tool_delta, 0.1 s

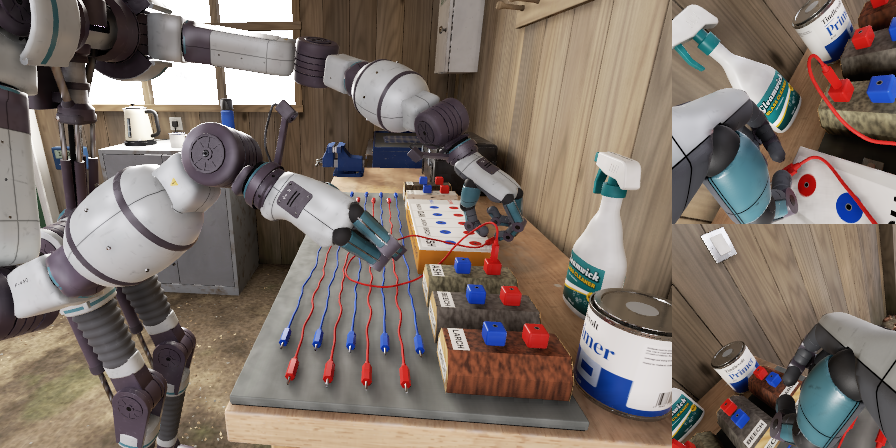R 71 206 490, 76 58 28, 34 0 -94, 4, tips 24 41 133, 26 76 135, 9 54 93. L 311 293 746, 15 99 5, -70 7 71, 3, tips 24 -41 133, 26 -76 135, 9 -54 93. Base. Camera 377, 0 33 94, 100 0 0

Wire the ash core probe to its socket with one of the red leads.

R500500499500500500500t500500500i500500500m499500500 L503501510500500500500t500500500i500500500m500500499 B500500500
